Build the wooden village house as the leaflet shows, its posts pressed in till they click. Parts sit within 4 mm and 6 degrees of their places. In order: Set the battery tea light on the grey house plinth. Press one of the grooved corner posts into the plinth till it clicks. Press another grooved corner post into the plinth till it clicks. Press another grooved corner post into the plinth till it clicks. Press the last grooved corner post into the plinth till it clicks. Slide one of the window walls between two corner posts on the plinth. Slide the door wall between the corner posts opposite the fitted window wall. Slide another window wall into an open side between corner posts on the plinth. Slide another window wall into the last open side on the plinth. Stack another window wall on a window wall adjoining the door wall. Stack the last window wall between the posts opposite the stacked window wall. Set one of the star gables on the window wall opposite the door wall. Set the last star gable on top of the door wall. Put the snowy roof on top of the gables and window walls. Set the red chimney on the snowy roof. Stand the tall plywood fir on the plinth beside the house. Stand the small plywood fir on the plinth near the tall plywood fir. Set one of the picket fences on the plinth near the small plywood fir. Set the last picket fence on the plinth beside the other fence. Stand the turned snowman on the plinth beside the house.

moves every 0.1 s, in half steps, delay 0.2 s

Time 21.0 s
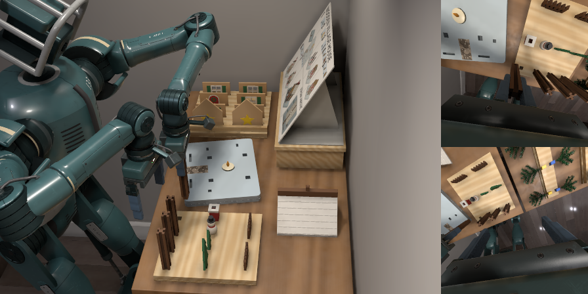C537 R443730511499600500470500405110e393685456 L456759572501600499492499400019e472693645

L554488579500494500500e468506584
L556492580501494498500
L558496582503494499500
L558498582502494501500
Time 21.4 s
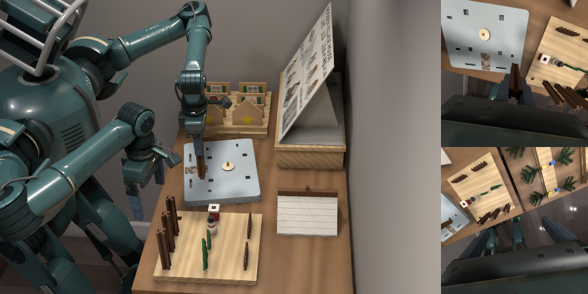C537 R443730511499600500470500405110e393685456 L469755590500600499497499400019e466692664

L558502582500494500500
L556504580501494498500
L553506577503494499500
L551510576e470508536
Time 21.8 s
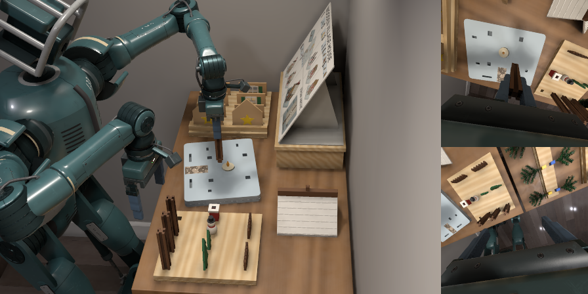C537 R443730511499600500470500405110e393685456 L481754608500600499501499400019e458696679

L550516573500496500500
L548522568501494498500
L541534557
L532542546500496500500
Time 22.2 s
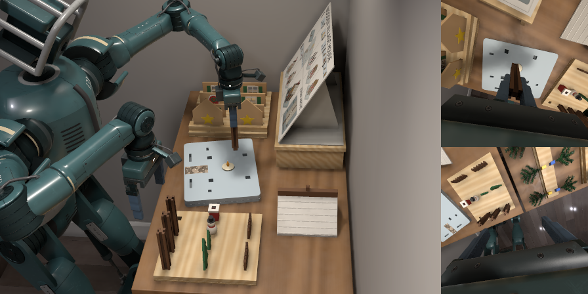C537 R443730511499600500470500405110e393685456 L492757624500600499505499400019e451699687

L518542528
L507534511
L502520501
hold
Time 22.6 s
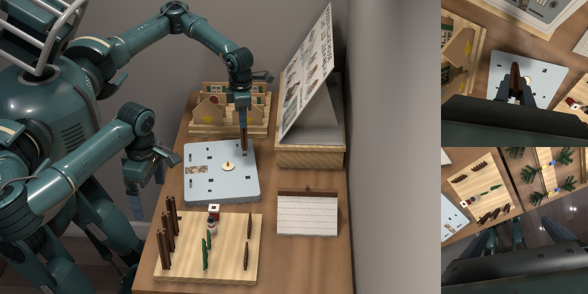C537 R443730511499600500470500405110e393685456 L498766633500600500507500400019e449702690

hold
hold
L499504497
L498508495
L498516495
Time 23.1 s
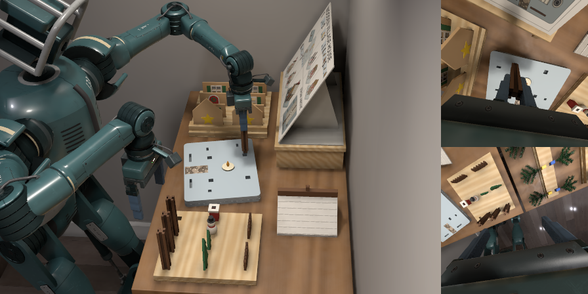C537 R443730511499600500470500405110e393685456 L498767632501600500507500400019e449703690

L499520497
L500522500
L500522500
L500524500
